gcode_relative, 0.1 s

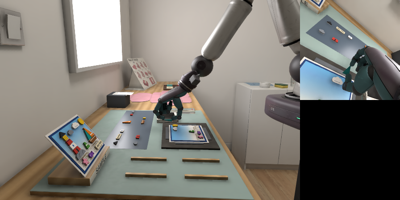R 512 -135 874, 3 -1 -100, 95 -32 3, 13, tips 17 27 106, 18 65 108, 6 44 67, -10 42 60, -22 41 55. Base. Camera 703 597 1123, -16 -96 -22, -99 17 -2

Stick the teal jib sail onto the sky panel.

G91 G1 X-14.0 Y2.5 Z-4.4 A0.0 B0.0 C0.0 S10.0
